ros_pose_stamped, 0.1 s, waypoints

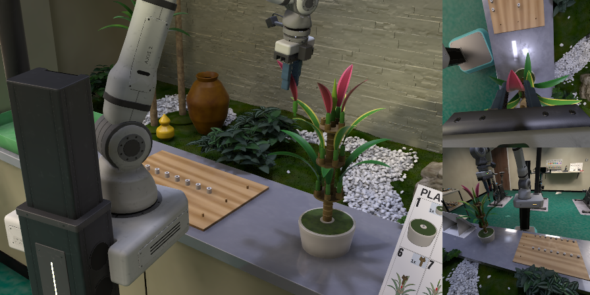R 482 -240 473, 1 10 -99, 97 -24 -1, 29. Base. Camera -988 -831 999, 80 44 -41, 47 -88 -2
pose: {position: {x: 0.4819, y: -0.2397, z: 0.4726}, orientation: {x: -0.787, y: -0.614, z: -0.038, w: 0.036}}
gripper: {position: 0.0286}
base: {forward: 0.0000, left: 0.0000, turn_left: 0.000}

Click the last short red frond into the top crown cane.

pose: {position: {x: 0.4810, y: -0.2833, z: 0.4854}, orientation: {x: -0.783, y: -0.620, z: -0.035, w: 0.035}}
gripper: {position: 0.0004}
base: {forward: -0.0003, left: 0.0000, turn_left: 0.000}
